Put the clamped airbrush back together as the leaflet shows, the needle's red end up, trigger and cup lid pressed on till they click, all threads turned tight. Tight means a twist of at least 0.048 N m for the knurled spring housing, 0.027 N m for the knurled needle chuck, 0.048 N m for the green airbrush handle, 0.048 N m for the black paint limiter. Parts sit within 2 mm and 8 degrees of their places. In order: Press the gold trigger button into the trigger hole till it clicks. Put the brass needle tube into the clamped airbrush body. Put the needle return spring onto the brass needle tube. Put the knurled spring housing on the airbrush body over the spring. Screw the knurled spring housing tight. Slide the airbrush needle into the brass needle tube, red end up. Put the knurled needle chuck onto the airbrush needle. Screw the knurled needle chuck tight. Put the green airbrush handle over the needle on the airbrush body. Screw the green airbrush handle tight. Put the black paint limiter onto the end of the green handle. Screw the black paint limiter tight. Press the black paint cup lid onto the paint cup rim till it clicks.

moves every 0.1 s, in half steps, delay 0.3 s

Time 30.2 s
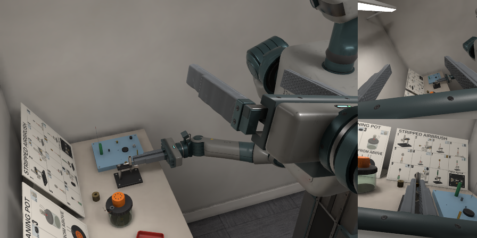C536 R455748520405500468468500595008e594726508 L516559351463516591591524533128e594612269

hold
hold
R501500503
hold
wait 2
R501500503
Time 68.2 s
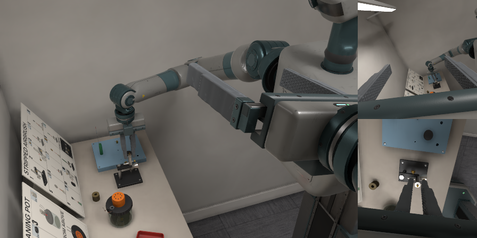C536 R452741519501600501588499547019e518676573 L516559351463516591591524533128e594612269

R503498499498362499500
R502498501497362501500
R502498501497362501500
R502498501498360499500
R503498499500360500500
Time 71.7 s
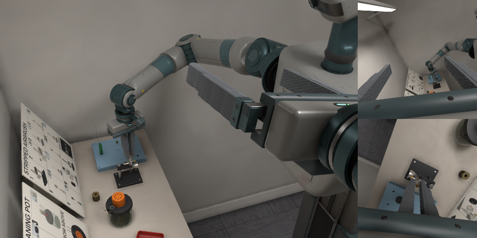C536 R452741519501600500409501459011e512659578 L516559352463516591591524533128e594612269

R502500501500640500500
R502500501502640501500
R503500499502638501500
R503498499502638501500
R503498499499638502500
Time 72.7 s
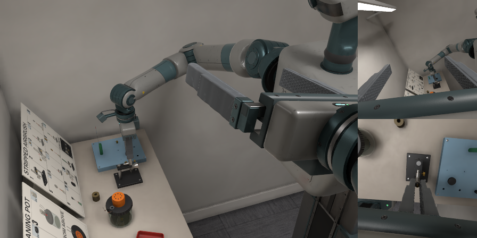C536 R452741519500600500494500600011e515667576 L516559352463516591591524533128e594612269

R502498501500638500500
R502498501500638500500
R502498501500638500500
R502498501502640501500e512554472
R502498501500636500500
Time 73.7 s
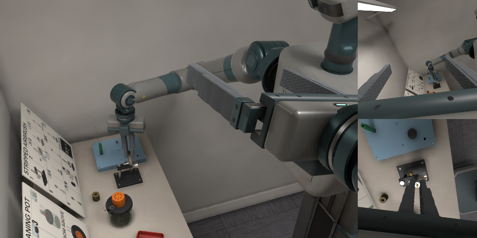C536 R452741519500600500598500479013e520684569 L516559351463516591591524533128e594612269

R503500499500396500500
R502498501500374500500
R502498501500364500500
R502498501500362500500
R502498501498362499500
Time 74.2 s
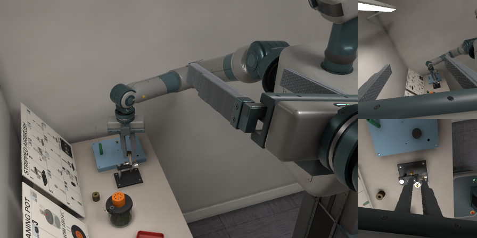C536 R452741519501600501598499520019e519679571 L516559351463516591591524533128e594612269

R502498501498362499500
R502498501498362499500
R502498501497362501500
R503498499497362501500
R502498501500362500500
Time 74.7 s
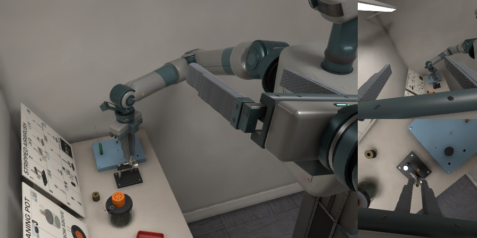C536 R452741519501600501539499592019e516670575 L516559351463516591591524533128e594612269

R503498499500360500500
R502498501500360500500
R502498501498362499500
R502498501498362499500
R502498501498362499500
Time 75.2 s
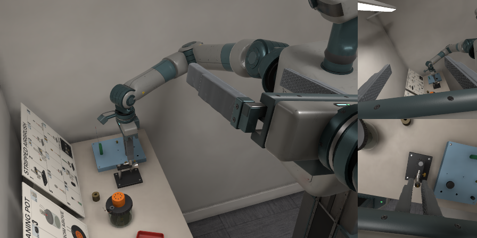C536 R452741519500600501446499584019e514664577 L516559351463516591591524533128e594612269

R502498501500362500500
R502498501500362500500
R503498499500360500500
R502498501498360499500
R502498501498360499500
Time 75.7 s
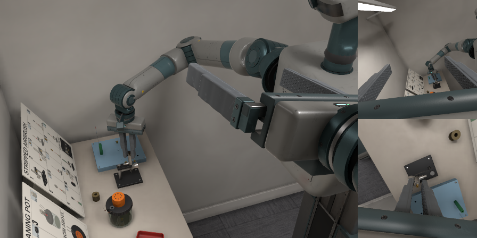C536 R452741519500600501400500504019e512660577 L516559351463516591591524533128e594612269

R502498501500362500500
R503498499500362500500
R503498499500366500500
R502498501500382500500
R502498501500410500481
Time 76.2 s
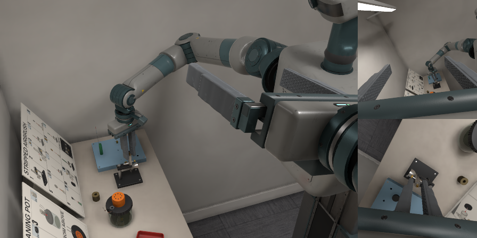C536 R452741519500600501440501420019e511657578 L516559351463516591591524533128e594612269

R502498501500462500500
R503500499500516500500
R503500499500570500500
R503500499500606500500
R503500499500628500500
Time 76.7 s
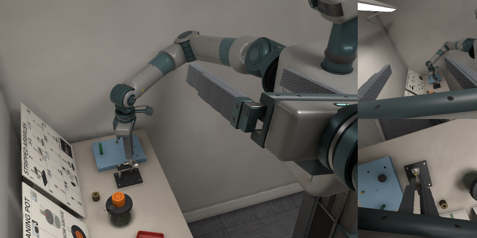C536 R452741520500600501486501401011e511656578 L516559352463516591591524533128e594612269

R503500499500636500500
R503500499499640502500e507522495
R503500499499642502500
R503500499499642502500
R503500499500642500500
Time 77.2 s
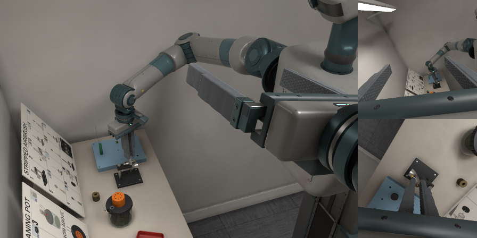C536 R452741520500600501418501443011e511658578 L516559351463516591591524533128e594612269

R503500499500640500500
R503500499500640500500
R503500499499640502500
R503500499499642502500
R503500499499642502500
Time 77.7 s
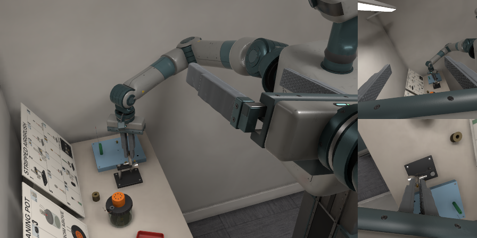C536 R452741519500600501407500537011e513662577 L516559352463516591591524533128e594611269

R503500499500642500500
R503500499500642500500
R502500501500642500500
R502500501500640500500e511538487
R502500501500640500500
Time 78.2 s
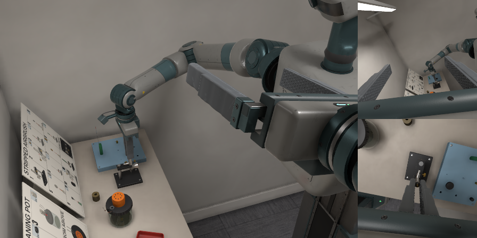C536 R452741519500600501480500598011e515666576 L516559352463516591591524533128e594611269

R502500501500642500500
R502500501500638500500
R502500501500620500500
R502500501500594500500
R502500501502560501500
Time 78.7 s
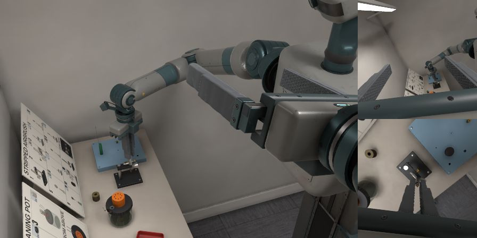C536 R452741519501600500571500571011e517673574 L516559351463516591591524533128e594612269

hold
R502500501500512500500
hold
hold
hold
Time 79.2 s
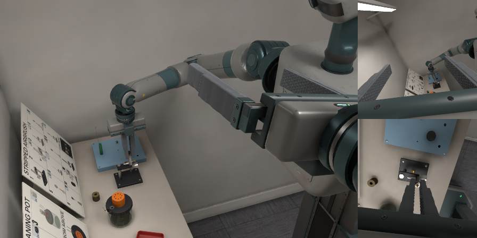C536 R452741519500600500594500535011e518676572 L516559351463516591591524533128e594612269

R502500501500510500500
R502500501500520500500
R502500501500528500500
R502500501500530500500
R502500501500532500500
R502500501500532500500
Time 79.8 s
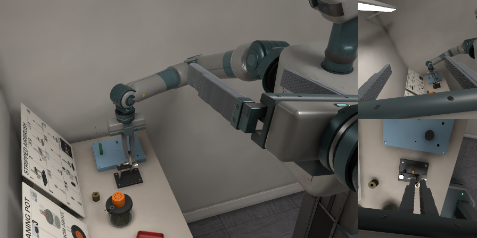C536 R452741519500600500596499529011e518677572 L516559351463516591591524533128e594612269

R502500501500532500500
R502500501500532500500e504520488
R502500501500532500500
R502500501500532500500
R502500501500530500500
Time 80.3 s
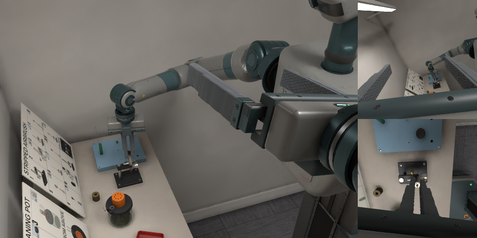C536 R452741519501600500600499507011e519680571 L516559351463516591591524533128e594612269

R502500501500530500500
R502500501500532500500
R502500501500532500500
R502500501500532500500
R502500501500532500500
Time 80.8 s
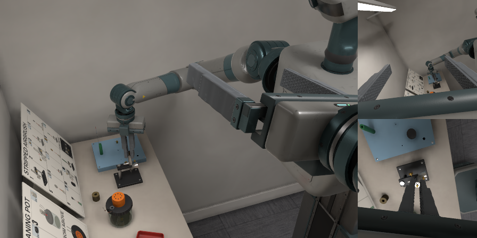C536 R452741519501600500599499485011e520683569 L516559351463516591591524533128e594612269

R502500501500532500500
R502500501500530500500
R502500501500522500500
hold
hold
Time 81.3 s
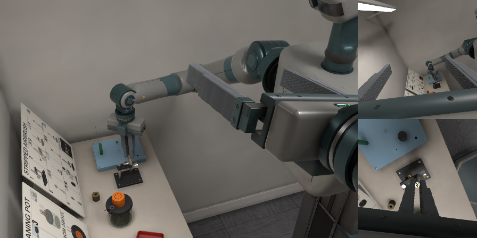C536 R452741519501600500593500464011e521685568 L516559351463516591591524533128e594612269

hold
hold
R502500501500500500511
hold
R502498501
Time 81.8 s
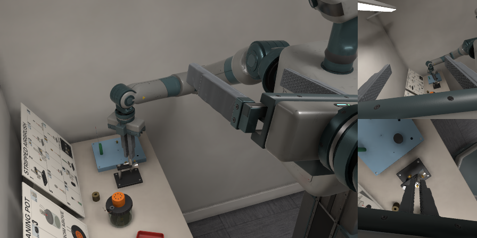C536 R452741519501600500590500457011e521686567 L516559351463516591591524533128e594612269

hold
R502492501
R502472501500494500500
R499446502499482502500
R492422512500448500500
R482410522500414500500e463406542
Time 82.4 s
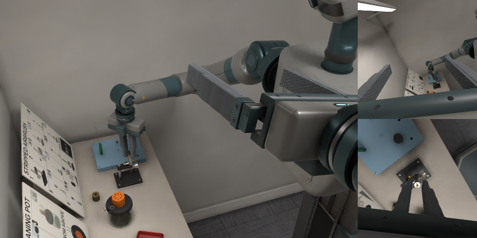C536 R452741519501600500590499457022e521685567 L516559351463516591591524533128e594612269

R471414537500388500500e463390547
R463428547500378500500
R460448554500374500500
R456464556500372500500
R454476557500370500500
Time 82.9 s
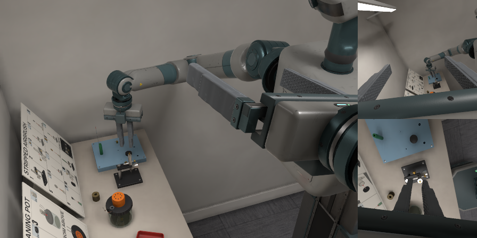C536 R449726523500600501600500504022e515669575 L516559351463516591591524533128e594611269

R454484557500370500500
R454492556499370502500
R454496556499370502500
R455500554499370502500
R455504554500370500500
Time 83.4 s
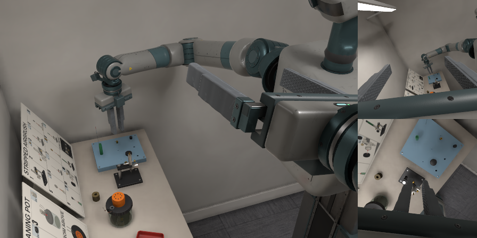C536 R439720534501600501560499580022e512659578 L516559351463516591591524533128e594611269

R457508555502370501500
R455510554501370503500
R455514554501372503500
R455518554500372500500
R455522554500374500500e469492482
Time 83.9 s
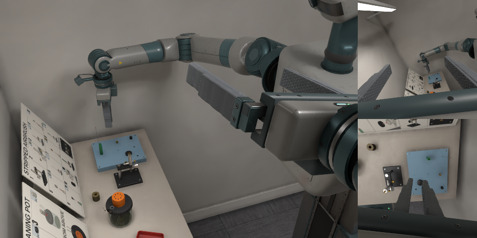C536 R430721545500600500474500596022e508656577 L516559352463516591591524533128e594611269

R454528556502376501500e467490481
R453536559501378503500
R451546558501380503500
R460552549501398503500
R472556533501424503500
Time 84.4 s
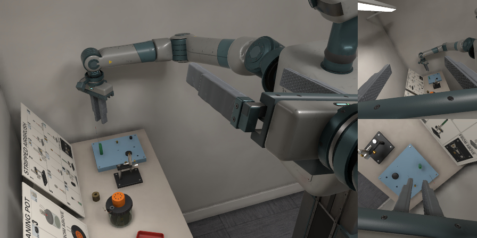C536 R420725556501600500409501541022e503655573 L516559352463516591591524533128e594611269

R486544520502454501500
R496526509502476501500
hold
hold
hold
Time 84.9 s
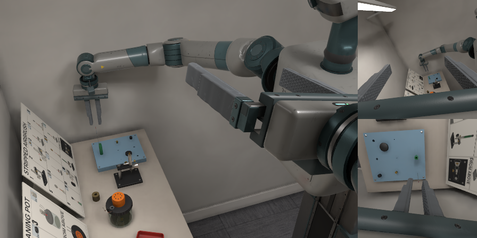C536 R414736564500600500401500485022e498658568 L516559352463516591591524533128e594611269

hold
R502502501
R504508502
R504514502
R503516499
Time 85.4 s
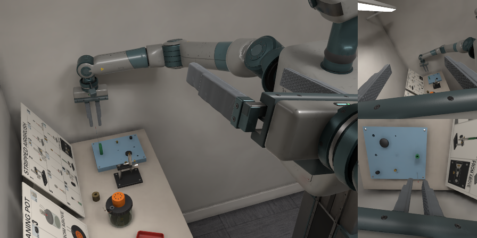C536 R413737564500600500402500482022e498658568 L516559352463516591591524533128e594611269

R503512499
R503508499
R503504499
hold
hold
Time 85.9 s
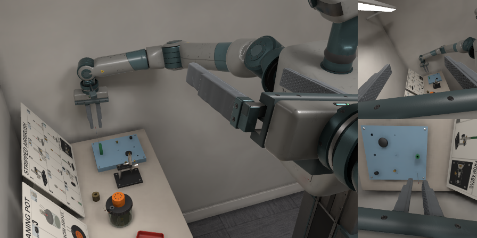C536 R414740565500600500402500482022e498659568 L516559352463516591591524533128e594611269

R502498501500500500497
R502498501500500500496
R502498501500500500497
R503498499
R503498499500500500497
